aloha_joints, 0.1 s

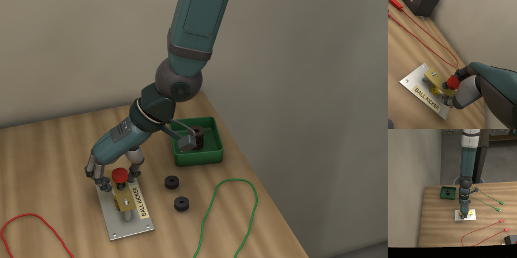R joints 2 78 86 -22 -16, 648 -19 913, 3 -17 -99, 98 18 0, 29, tips 15 25 124, 24 68 125, 7 69 125. Torso joints 936. Base. Camera 595 694 1567, -10 -79 -61, -99 12 -1
[0.041, 1.365, 1.500, -0.390, -0.277, 0.30, 0.015, 0.025, 0.124, 0.024, 0.068, 0.125, 0.007, 0.069, 0.125, 0.936, 0.000, 0.000, 0.000]

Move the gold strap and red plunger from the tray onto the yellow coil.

[0.041, 1.365, 1.500, -0.390, -0.277, 0.47, 0.015, 0.016, 0.125, 0.024, 0.075, 0.125, 0.007, 0.076, 0.125, 0.936, 0.000, 0.000, 0.000]
